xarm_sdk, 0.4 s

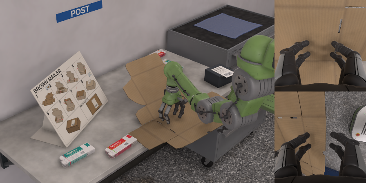R 405 -62 24, 42 0 -91, -91 0 -42, 56, tips 18 -36 147, 18 36 147, -18 35 147, -18 -36 146. L 577 69 26, -1 0 -100, 1 100 0, 59, tips 19 38 147, 18 -38 146, -18 -37 146, -18 38 146. Base. Camera -581 1275 1161, 65 -56 -51, -65 -76 0
right.set_servo_cartesian([404.6, -62.4, 23.9, -155.2, 0.1, -90.1])
right.set_gripper_position(375)
right.move_thumb(18.3, -36.0, 147.2)
right.move_index(18.4, 35.6, 146.8)
right.move_middle(-18.4, 35.4, 146.7)
right.move_ring(-18.4, -35.8, 146.4)
left.set_servo_cartesian([577.5, 68.6, 26.0, 179.9, -0.7, 179.7])
left.set_gripper_position(400)
left.move_thumb(18.6, 37.6, 146.9)
left.move_index(18.4, -37.9, 146.5)
left.move_middle(-18.4, -37.4, 146.4)
left.move_ring(-18.4, 37.8, 146.4)
base.move(0.0, 0.0, 0.0)

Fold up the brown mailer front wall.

right.set_servo_cartesian([430.4, -62.7, 20.4, -155.1, 0.1, -90.1])
right.set_gripper_position(379)
right.move_index(18.4, 36.4, 147.1)
right.move_middle(-18.4, 35.7, 146.8)
right.move_ring(-18.4, -35.9, 146.4)
left.set_servo_cartesian([578.2, 69.8, 9.2, 180.0, -0.2, 179.7])
left.set_gripper_position(404)
left.move_thumb(18.6, 37.8, 146.9)
left.move_index(18.4, -38.2, 146.5)
left.move_middle(-18.4, -37.7, 146.5)
left.move_ring(-18.4, 38.1, 146.4)
